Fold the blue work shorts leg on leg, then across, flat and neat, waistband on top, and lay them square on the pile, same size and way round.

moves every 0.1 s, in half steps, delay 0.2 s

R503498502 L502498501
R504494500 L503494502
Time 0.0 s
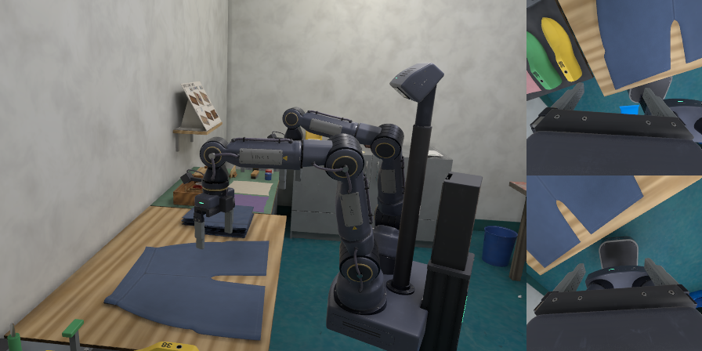C515 R526604592500600500551500586110e600559570 L471615497500600500551500586110e549556492

R503484499e500484500 L504482500e500484500
R503468499e500468500 L504466500e500466500
R503454502e498456499 L503452499e500456500
R503446502e497456501 L502444501e500456500
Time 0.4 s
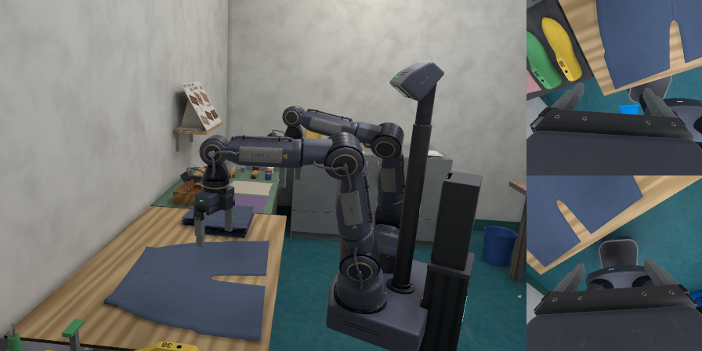C515 R526602592500600500551500586110e600558570 L471613497500600500551500586110e549555492

R502446501e499456502 L502444501e500456500
R503452499e499456502 L502452501e500456500
R504456500e500456500 L504456500e500456500
R503456502e500458500 L504456500e500456500
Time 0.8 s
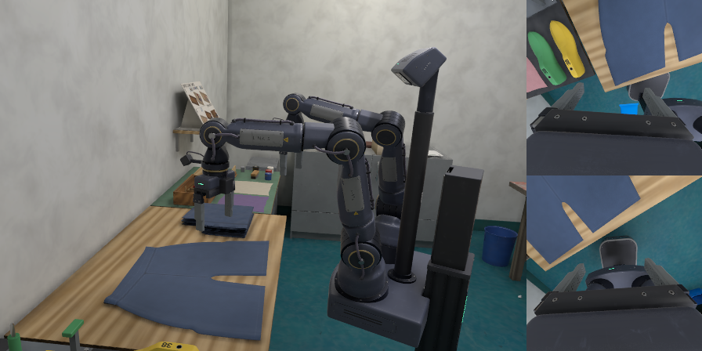C515 R526591592500600500551500586110e600549570 L471602497500600500551500586110e549546492

R503454502e500456500 L503454502e500456500
R502456501e498456499 L502454501e500456500
R503458499e501456498 L502458501e500456500
R503466499e500458496 L503466499e500456500
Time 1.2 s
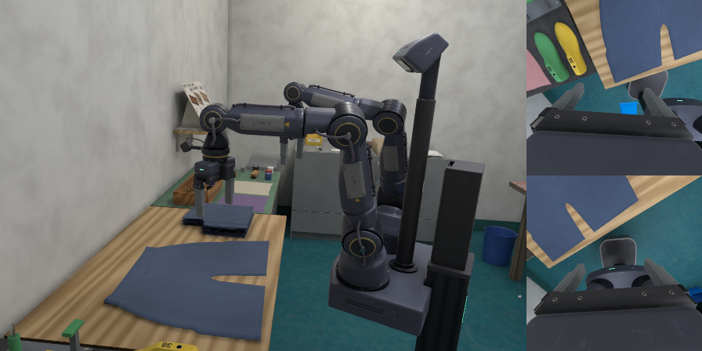C515 R526582593500600500551500586110e600540570 L471593497500600500551500586110e549537492

R504482500e502472497 L504482500e500470500
hold
hold
hold
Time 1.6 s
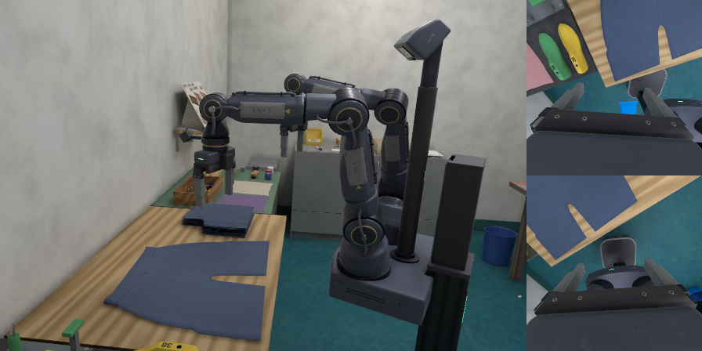C515 R526577592500600500551500586110e600532569 L471588497500600500551500586110e549528492

hold
hold
B501501503
B504502512
B508503523
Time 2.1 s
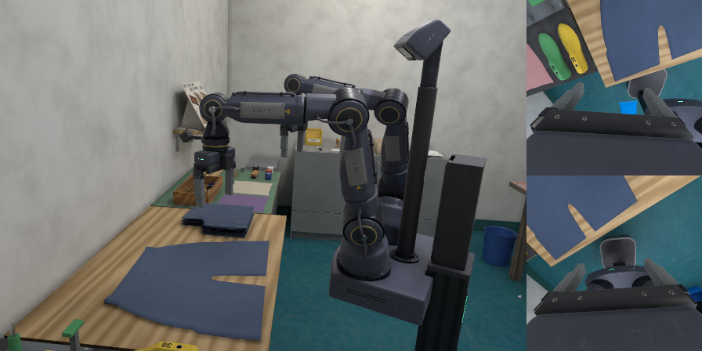C515 R526577592500600500551500586110e600532570 L471588497500600500551500586110e549528492

B513505534
B516507544
B520509554
B522511562
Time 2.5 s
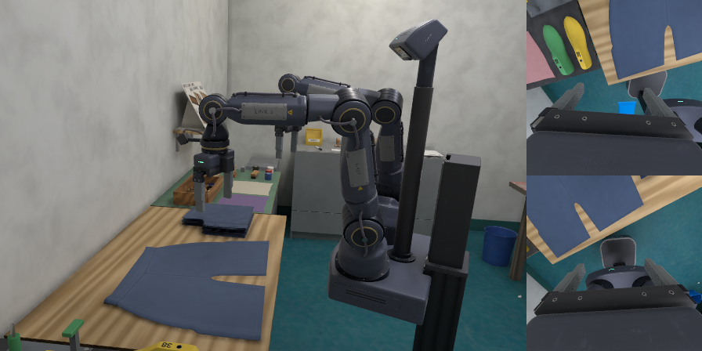C515 R520577587500600500545500589110e596532569 L471588487500600500545500589110e549528489

B525513570
R502498501 B527513575
B529514580
B529515583
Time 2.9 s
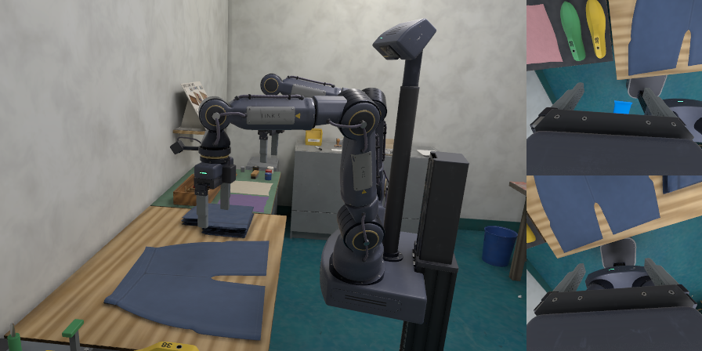C515 R504577570500600500528500596110e583532567 L474588463500600500528500596110e551528480

B529515583
B530515584
B529514582
B527514577
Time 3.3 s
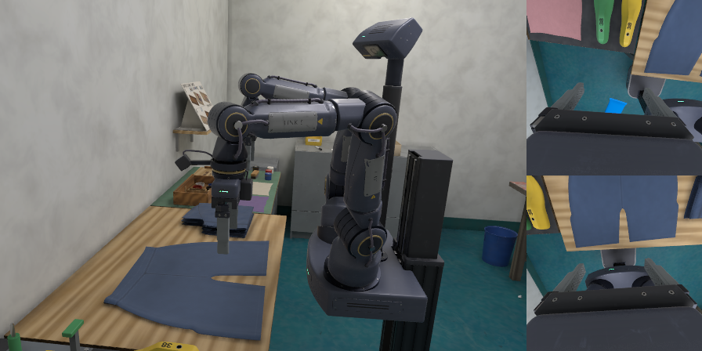C515 R489577544500600500504500600110e566532561 L485588434500600500504500600110e555528468

B526513573
B524511565
B521510559
B518508550
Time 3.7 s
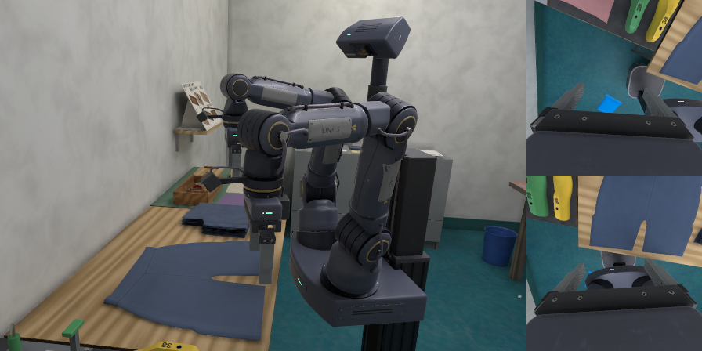C515 R480577518500600500482500598110e552532551 L501588410500600500483500598110e563528458

B515507541
B511505530
B507503519
B503501509
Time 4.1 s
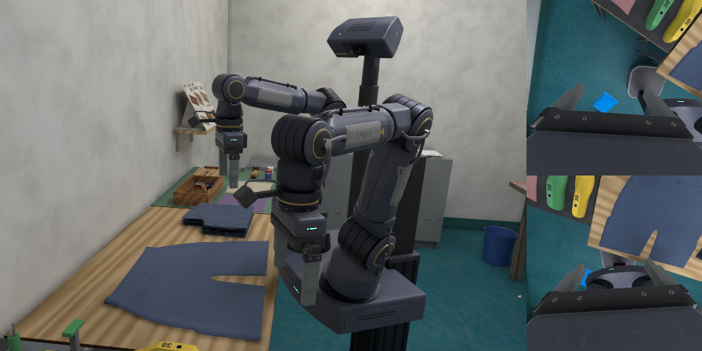C515 R478577502500600500469500595110e544532543 L513588397500600500469500595110e568528453

hold
hold
hold
hold
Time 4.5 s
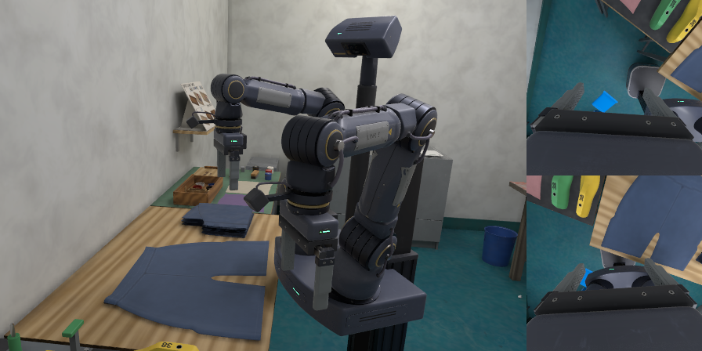C515 R478577499500600500467500594110e543532541 L516588395500600500467500594110e570528452

R501498503
R501494505499500502500
R500490507498500503500
R499482509495500504500
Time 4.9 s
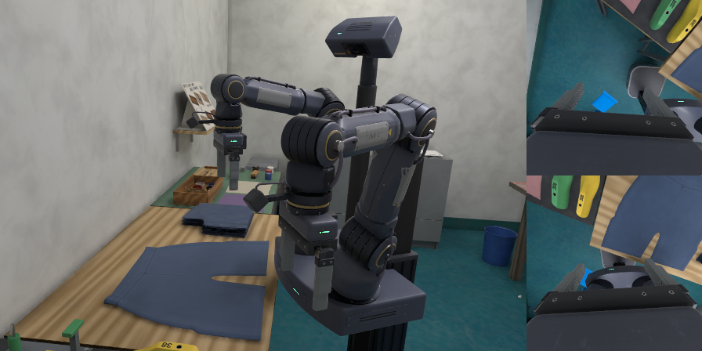C515 R478577499500600500467500594110e543532541 L516588395500600500467500594110e570528452

R497476512493500508500e505488526
R498468515491500511500e506484536
R498462520490498513500e509484543
R494456522487498513500e509482547
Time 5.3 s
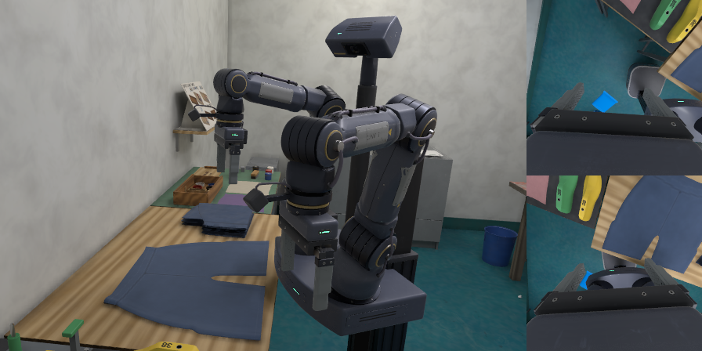C515 R477573500496600497467502594110e544530544 L516588395500600500467500594110e570528452

R492452525486500512500e507480555
R488450528485500514500e505480561
R486446531484500516500e502482571
R484444535481500516500e499484579
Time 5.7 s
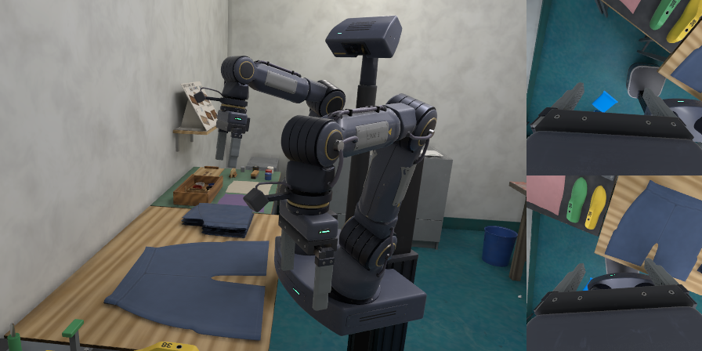C515 R476564504487598487466508594110e545526554 L516588395500600500467500594110e570528452

R479444539478498517500e494488585
R474448540476498516500e488490586
R468450542477500514500e479494590
R464454541476500513500e470496594
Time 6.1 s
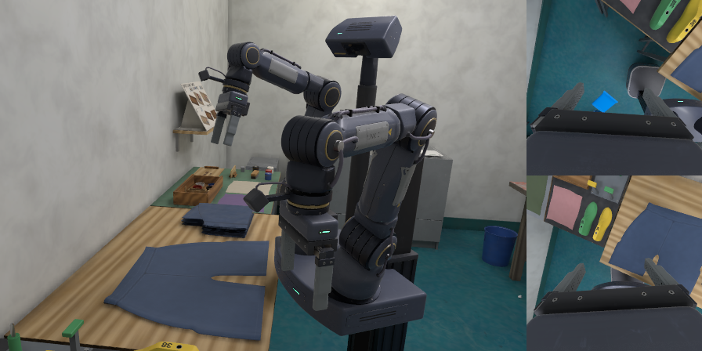C515 R472553511476593474463517592110e545523570 L516588395500600500467500594110e570528452

R459462538474498512500e461504593
R453468535474496512500e451510594
R448478529473496510500e438516591
R442486519474496508500e426520584
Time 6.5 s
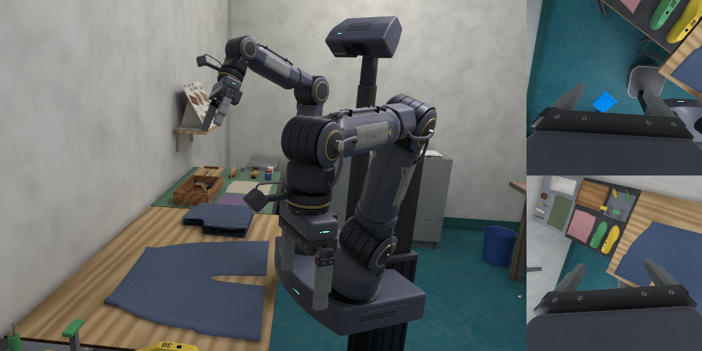C515 R463544518468585457460529587110e539522589 L516588395500600500467500594110e570528452

R437498509475496506500e416526573
R437508497476494504500e409534562
R436520483477492500500e402540551
R428534480478494494500e397544536
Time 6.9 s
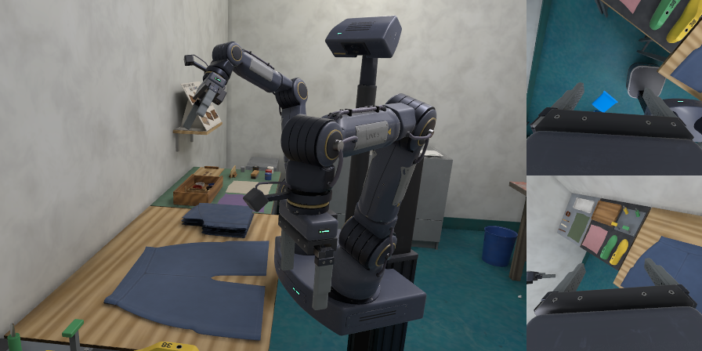C515 R451542521466574442456542579110e524527606 L516588395500600500467500594110e570528452

R413556494482502483500e400542519
R403576514489510472500e416538503
R406590521493514468500e427532489
R413604518499514467500e430532481 L503498502
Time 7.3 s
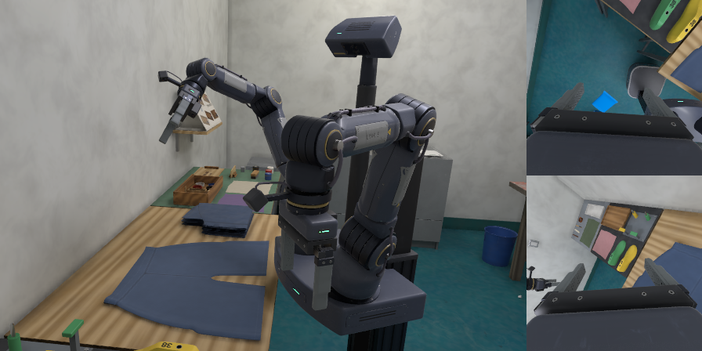C515 R434552519473568432459556572110e503535614 L516588395500600500467500594110e570528452

R421614511503514467500e429532471
R430624505508512467500e432530462
R439630501511512469500e436530455
R452628499515510474500e443530452
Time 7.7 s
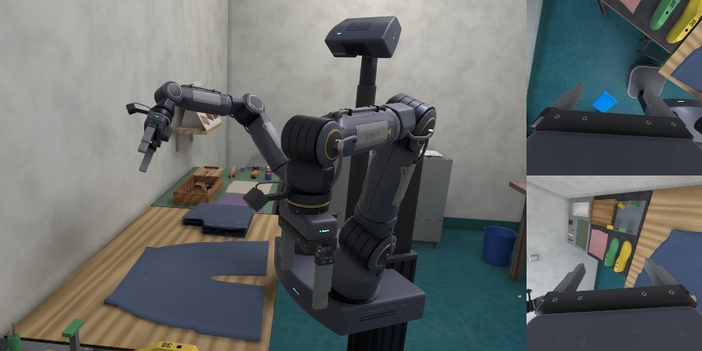C515 R416574521483573434481563575110e488542610 L516588395500600500467500594110e570528452

R462630498518510478500e447530445
R469626498520508479500e453528439
R475620499522508483500e456526434
R481614500525506485500e461528432
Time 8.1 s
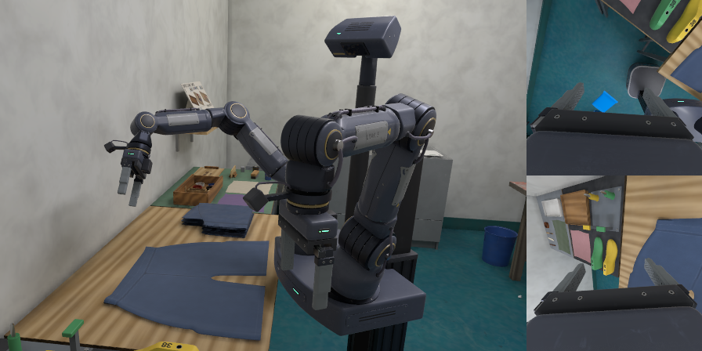C515 R406602521494582443498557582110e475549600 L516588395500600500467500594110e570528452

R487606502526504488500e467528431
R489598503524504491500e472526430
R490588505525502494500e478524431
R493578508525502497500e483524431
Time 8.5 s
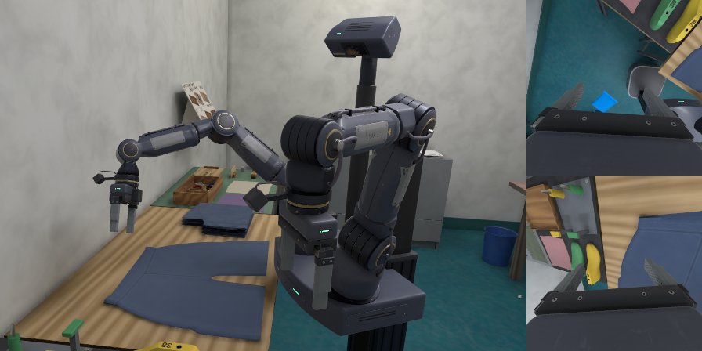C515 R402625520502591459507541591110e467554586 L516588395500600500467500594110e570528452

R495566509526500499500e488522434
R496556507523500500500e492522439
R496548507523500500500e494520440
R496538507522500502500e497518447
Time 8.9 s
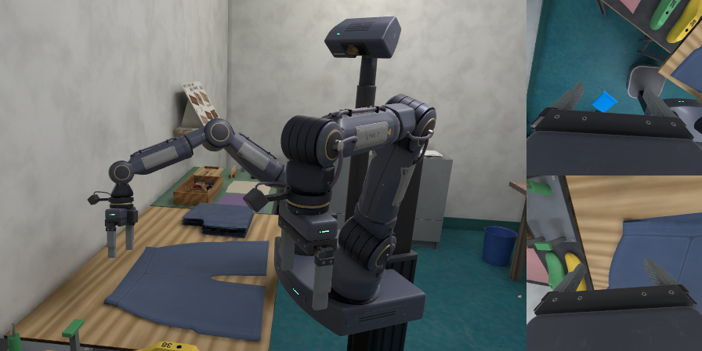C515 R400641521504597476508524597110e464559573 L516588395500600500467500594110e570528452

R496530507519498504500e500516453
R496524507517498503500e502516457
R496518507514498504500e501514463
R497514505512500503500e502512469
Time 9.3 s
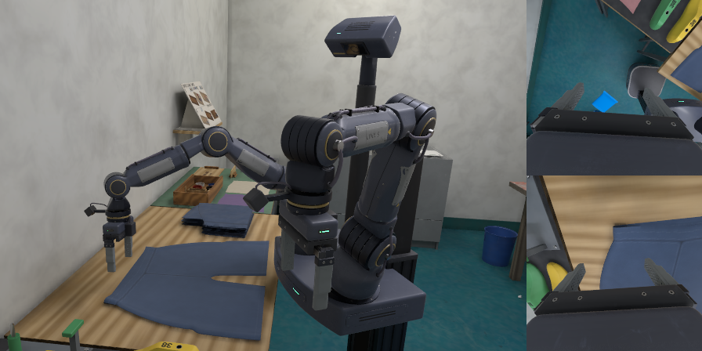C515 R399649522503599490507510599110e463562562 L516588395500600500467500594110e570528452

R498510503510500503500e501512475
R499506502508498502500e502510480
R499504502
R501500503502500501500
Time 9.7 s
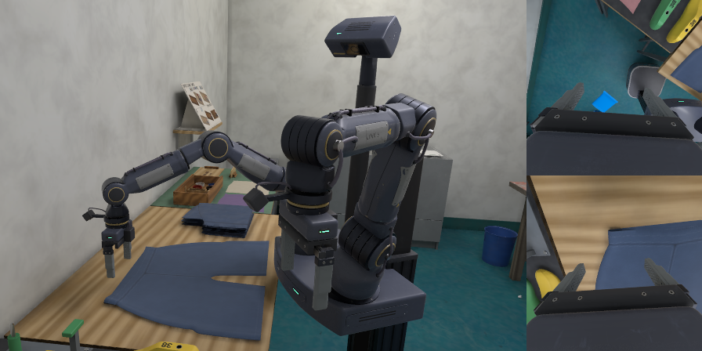C515 R398652523501600499507501600110e464565555 L516588395500600500467500594110e570528452

hold
hold
hold
hold
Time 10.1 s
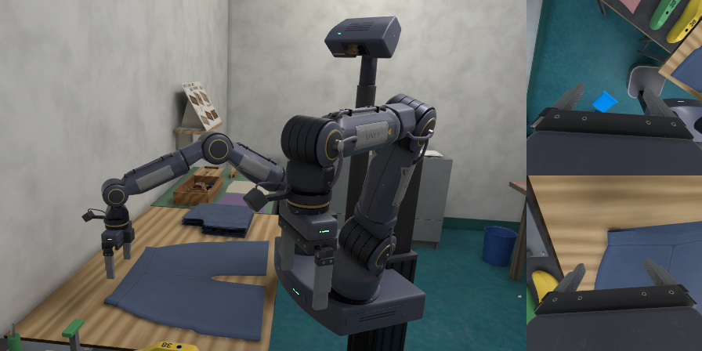C515 R398652523500600500506500600110e464565554 L516588395500600500467500594110e570528452

hold
R502498504
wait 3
R501502503 L499512518500502500500
R499504502500500500496 L497526533500504500496
R499506502 L492534544500506500500
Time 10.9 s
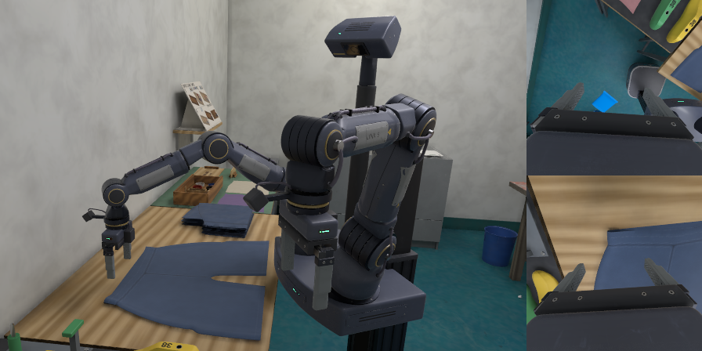C515 R398652523500600500506500600110e464565554 L516588395500600500467500594110e570528452

R499506502500500500492 L492540549500506500492
R499508502 L490544555500506500500
R498510503500500500496 L490548559499506502496
R498512503 L490552564499508502500
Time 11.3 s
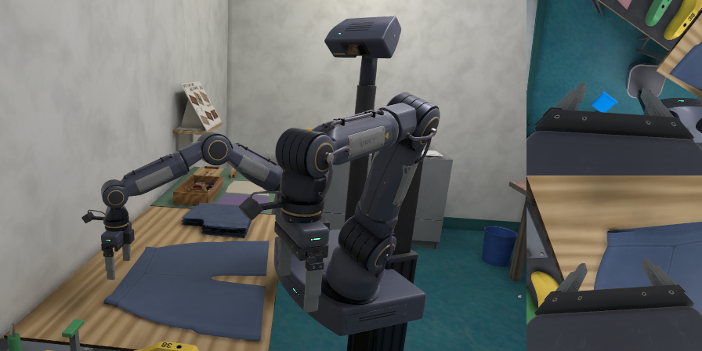C515 R397654523500600500506500600102e464566554 L514595402501600500470500595102e573528454

R498512503500500500495 L489556568500508500495
R497510501 L488560570500508500500
R497512501499500502496 L486562573500508500496
R497514501 L486566578500510500500
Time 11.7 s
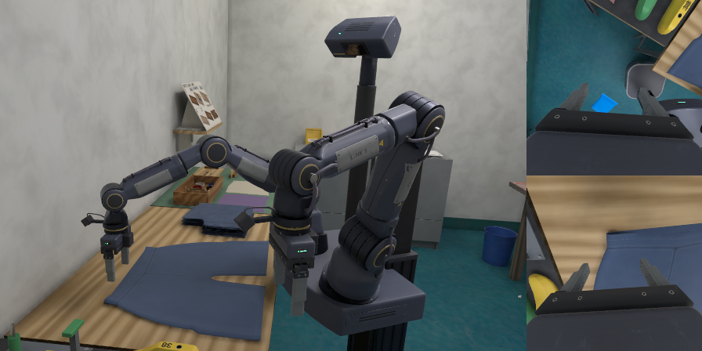C515 R396656524500600500506500600093e463568554 L512606415500600500475500597093e576527456

R498514503500500500496 L485568580502510501496
R496514502 L486570582502510501500
R496514502500500500496 L486570582500510500496
R496514502 L486570582500510500500
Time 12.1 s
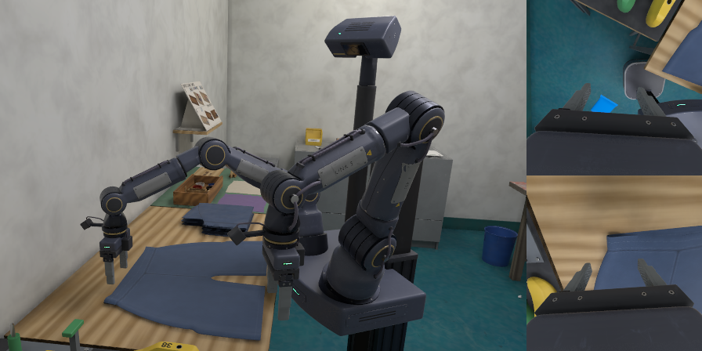C515 R396659523500600500506500600085e462570553 L508620430500600500482500598085e575527456

R496514502500500500496 L486570582500510500496
R496514502 L486568582502510501500
R496512502500500500496 L484568581502510501496
R496512502 L486566578500510500500
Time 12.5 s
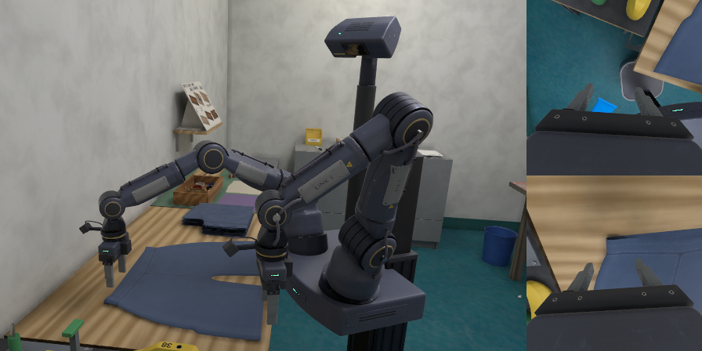C515 R394662524500600500506500600077e460573553 L505635447501600500489501599077e567528453

R497512501499500502495 L487566576500510500495
R499514502 L487562572501510503500
R499512502500500500496 L488558567501508503496
R499510502 L490554564500508500500
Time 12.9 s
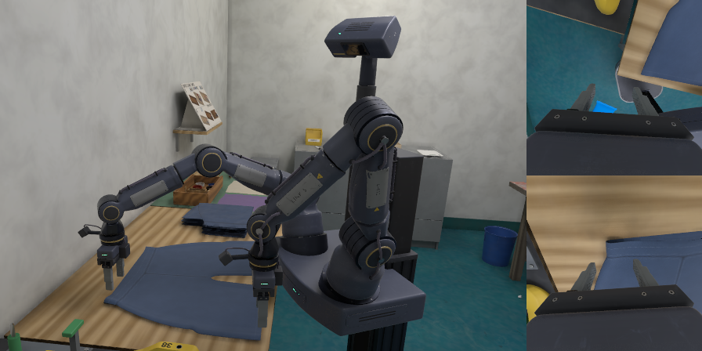C515 R393665524500600500506500600068e459575553 L502649463501600500496500600068e551531450

R496508502500500500496 L490550559500506500496
R498508503 L490548555500506500500
R499508502500500500496 L492542549500506500496
R500506500 L494538545502506501500
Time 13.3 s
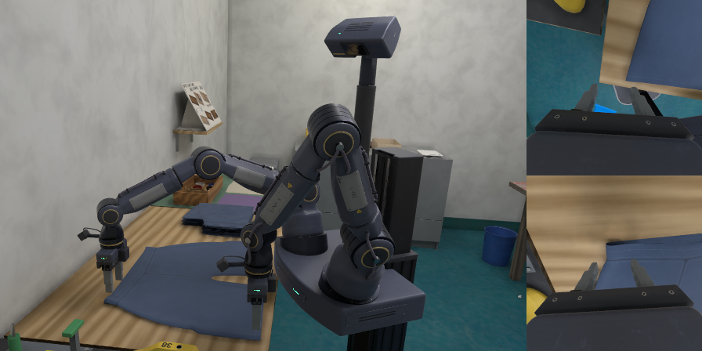C515 R392668524500600500506500600060e459577552 L499661476500600500502500600060e533535454

R500506500 L494532538502504501500
L497518524
L499506509499502502500
hold
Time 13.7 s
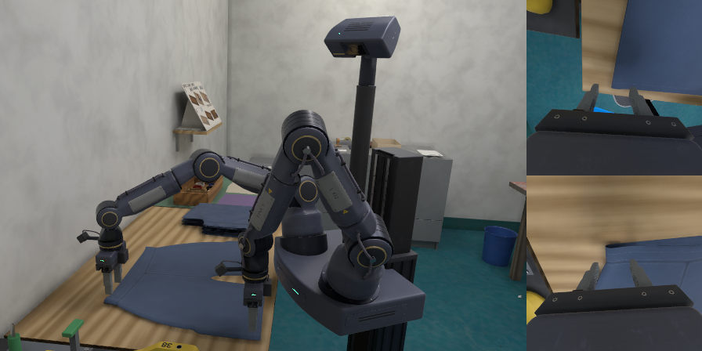C515 R392670524500600500506500600056e458579552 L497669486500600500505500600056e520540461

hold
hold
hold
hold
R503498499
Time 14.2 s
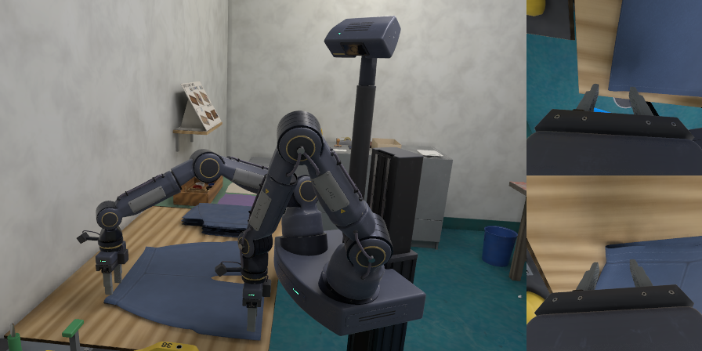C515 R392670524500600500506500600056e458579552 L497670487500600500506500600056e519540463

hold
L503498499
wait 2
R502504501500500500490 L503504502500500500490
R502508501500500500486 L502510504500500500486
R500514500 L502514504
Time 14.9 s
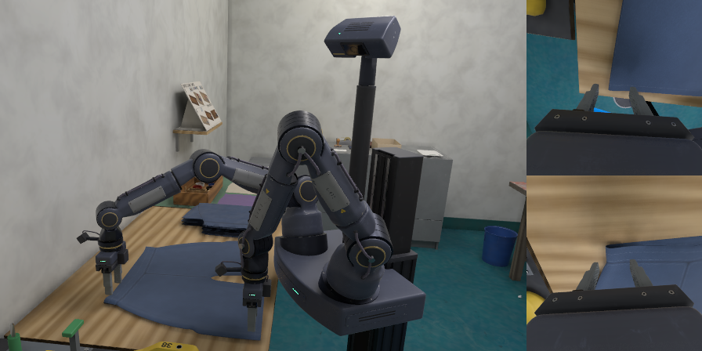C515 R392670524500600500506500600056e458579552 L497670486500600500506500600056e519540463

R500516500 L502516501
R500520500 L502520501
R500520500 L502522501
R503522499 L503522502500502500500
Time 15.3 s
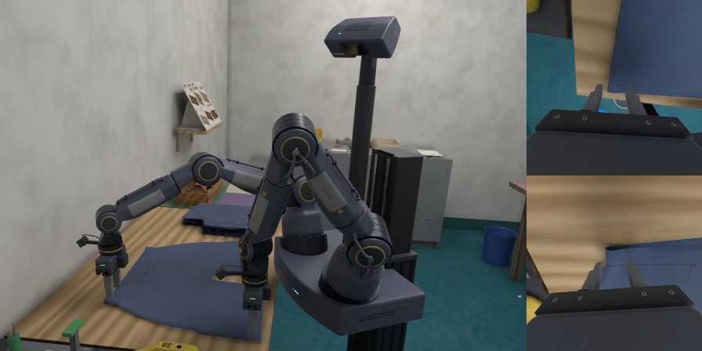C515 R392673524500600500506500600042e457581552 L497673487500600500506500600042e517541465

R503522499 L503522502
R500520500 L502520504
R500518500500502500500 L501518503
R502516501 L502516501
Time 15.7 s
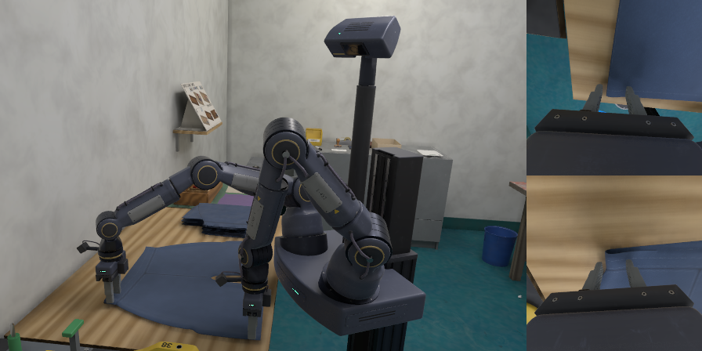C515 R392678523500600500506500600042e457584551 L497678487500600500507500600042e512544469

R502510501 L502512501
R500504500 L503508502
hold
hold
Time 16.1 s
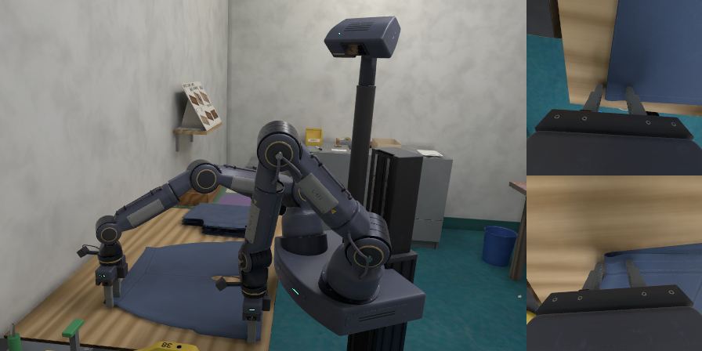C515 R391681524500600500507500600042e456587551 L497681488500600500507500600042e509546472

hold
R503502499 L502502501
R503504499 L502504501
R502504501
hold
